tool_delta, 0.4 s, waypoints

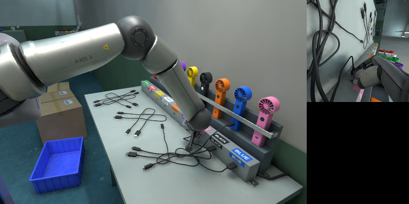R 169 427 606, 54 78 33, -56 4 83, 9, tips 15 27 103, 13 58 106, 6 38 53, -8 36 47. Base. Camera 1269, 0 43 90, 100 -1 0

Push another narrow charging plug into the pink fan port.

R515504462501499500506t498494501i500501500m499499508r500498507 B499500500
